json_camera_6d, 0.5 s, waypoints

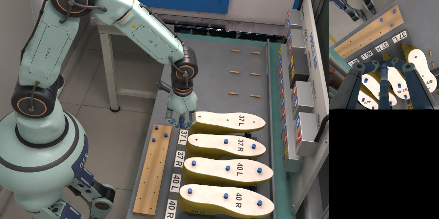R 53 44 1227, 0 68 73, 93 -26 24, 7, tips 0 -11 146, 10 6 146, -10 6 146. Base. Camera 1137, 0 -68 -74
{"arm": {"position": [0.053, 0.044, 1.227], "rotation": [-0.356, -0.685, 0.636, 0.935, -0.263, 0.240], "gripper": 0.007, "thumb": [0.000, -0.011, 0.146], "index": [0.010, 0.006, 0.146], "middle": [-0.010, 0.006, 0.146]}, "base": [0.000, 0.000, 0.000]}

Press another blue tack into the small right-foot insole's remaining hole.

{"arm": {"position": [0.104, 0.072, 1.221], "rotation": [-0.348, -0.691, 0.634, 0.938, -0.253, 0.239], "gripper": 0.000, "thumb": [0.000, 0.002, 0.139], "index": [-0.006, -0.003, 0.135], "middle": [0.008, -0.004, 0.134]}, "base": [0.000, 0.000, 0.000]}
